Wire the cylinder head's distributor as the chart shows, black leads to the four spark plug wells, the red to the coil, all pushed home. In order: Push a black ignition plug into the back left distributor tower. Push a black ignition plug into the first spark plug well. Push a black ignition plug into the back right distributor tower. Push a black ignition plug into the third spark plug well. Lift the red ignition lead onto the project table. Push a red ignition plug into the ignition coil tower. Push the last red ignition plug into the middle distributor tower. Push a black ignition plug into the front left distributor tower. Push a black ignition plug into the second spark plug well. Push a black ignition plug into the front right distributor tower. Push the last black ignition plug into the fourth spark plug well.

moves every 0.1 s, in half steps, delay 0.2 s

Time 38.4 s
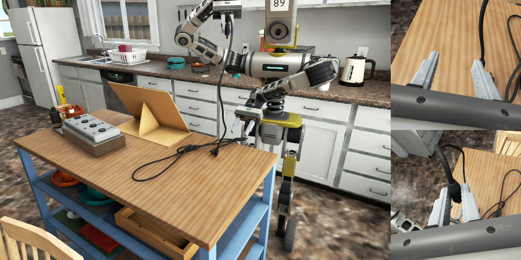C524 R531514503494567426400500508017e487521574 L544613489452551429417500556050e612551481

hold
hold
hold
hold
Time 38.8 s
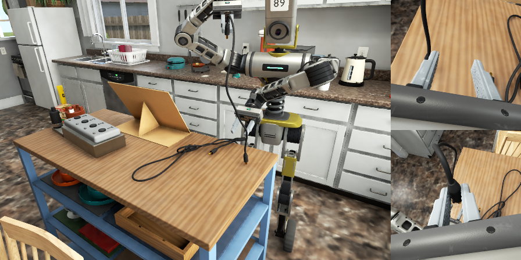C524 R531514503494567426400500508017e487521574 L544613489452551429417500556050e612551481

hold
hold
hold
hold
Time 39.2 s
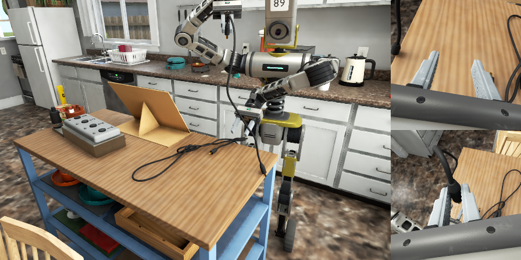C524 R531514503494567426400500508017e487521574 L544613489452551429417500556050e612551481

hold
hold
hold
hold
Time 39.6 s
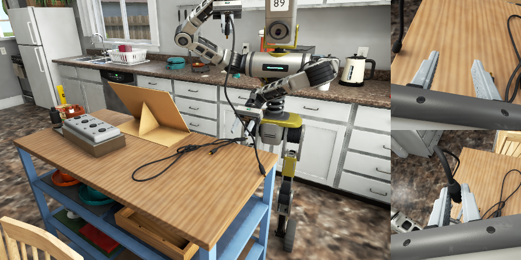C524 R531514503494567426400500508017e487521574 L544613489452551429417500556050e612551481

hold
hold
hold
hold
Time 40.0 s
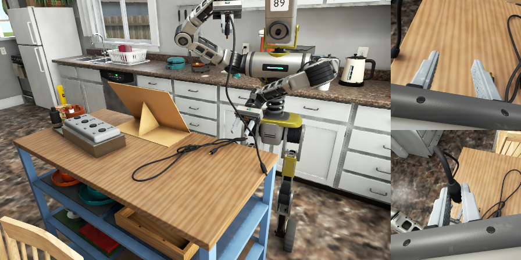C524 R531514503494567426400500508017e487521574 L544613489452551429417500556050e612551481

hold
hold
hold
hold
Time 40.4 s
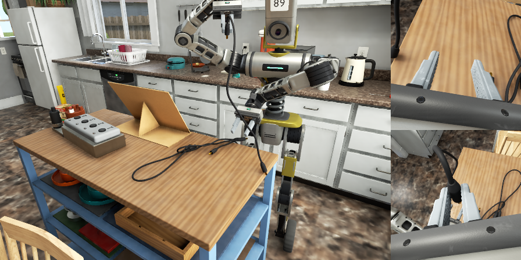C524 R531514503494567426400500508017e487521574 L544613489452551429417500556050e612551481

hold
hold
hold
hold
